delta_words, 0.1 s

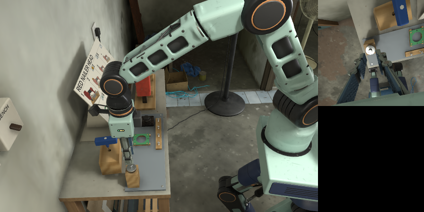R -120 623 523, 0 100 1, -2 -1 100, 28. Base. Camera 783, -3 64 77, 100 4 0

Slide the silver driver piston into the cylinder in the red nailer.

R down 2 near 1 tipaway 0 B500500500
